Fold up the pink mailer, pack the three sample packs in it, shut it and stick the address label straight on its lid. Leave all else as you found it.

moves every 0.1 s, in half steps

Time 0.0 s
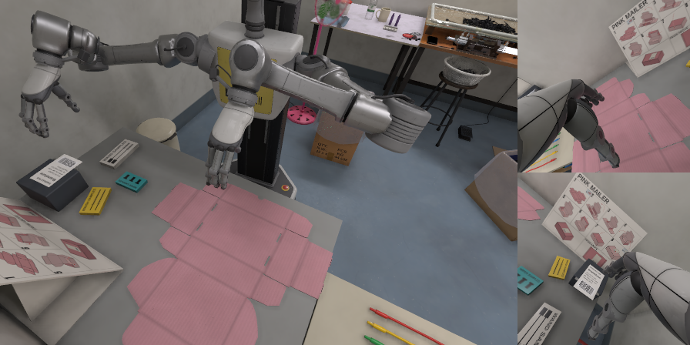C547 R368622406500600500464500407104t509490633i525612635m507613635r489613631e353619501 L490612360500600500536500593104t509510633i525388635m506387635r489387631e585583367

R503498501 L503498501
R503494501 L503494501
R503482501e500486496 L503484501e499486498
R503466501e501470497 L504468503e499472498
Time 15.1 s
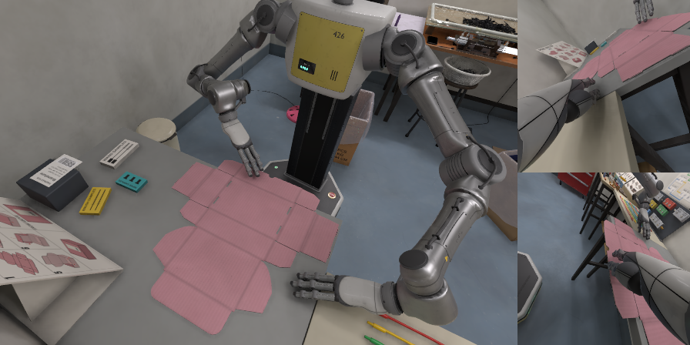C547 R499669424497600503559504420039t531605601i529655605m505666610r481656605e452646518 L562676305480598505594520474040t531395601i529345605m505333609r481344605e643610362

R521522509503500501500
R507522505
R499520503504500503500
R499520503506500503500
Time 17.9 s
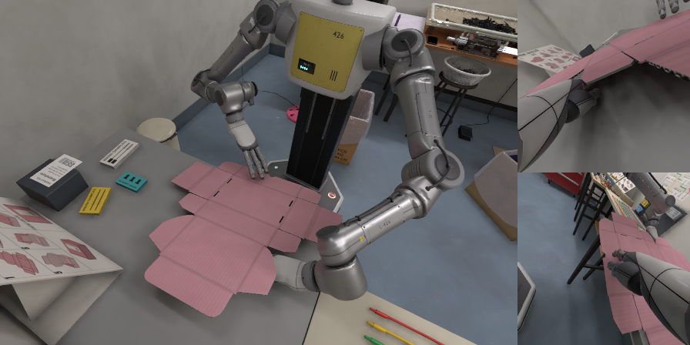C547 R504667419500600500551500414039t531605601i529655605m504665610r479652610e456650514 L522677318481598507593520468039t531395600i529345605m505334610r481344605e618612359

R535494439489526497500
R537498431488528495500
R538502433488526495500
R530510444489522497500
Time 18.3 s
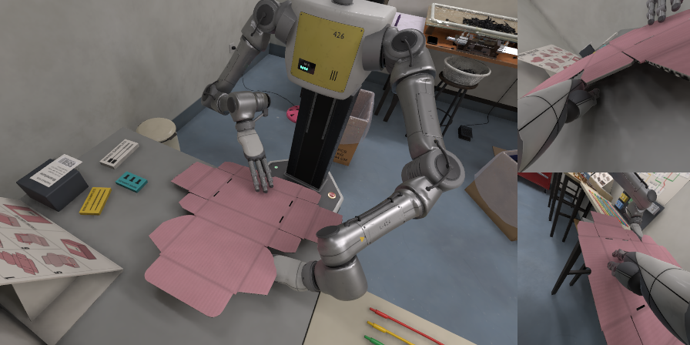C547 R511667406503600494535493407039t531605601i529655605m505665610r481656606e468658503 L522677318481598506593520468039t531395600i529345605m505334610r481344605e618612359

R523520460492516498500
R514530476495510498500
R508538489m500499502
R504542495498504501500m500499502
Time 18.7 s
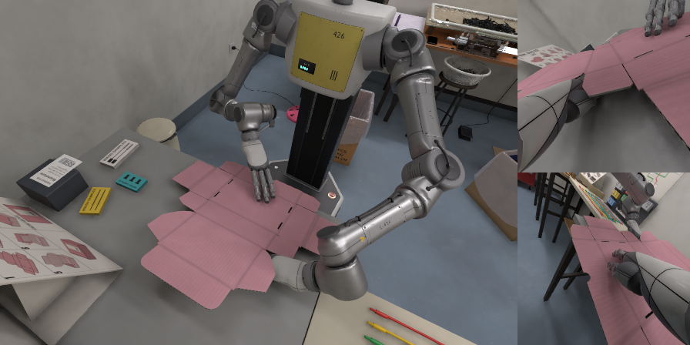C547 R515673399503599488527488404040t531605601i529655605m505668607r481658603e475662501 L522677318481598507593520468039t531395600i529345605m505334610r481344605e618612359

R503544496m500499502
R502540499m500496505 Li500499499
R502536499r500496505
R502530499m500494508 Li501499499
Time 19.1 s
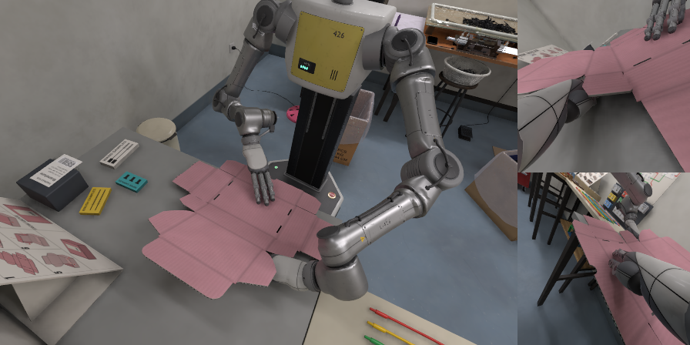C547 R515677398504598483525482405038t532609595i529656604m504671604r480660601e478664506 L522677318481598507593520468039t531395600i529344604m505334610r481344605e617612359

Rr501495506
R500524500515500503500m501493509r501494507 Li501500500
Rt499495506r501493508
R501522502518500504500t498494507i500499502m501492510r501493509
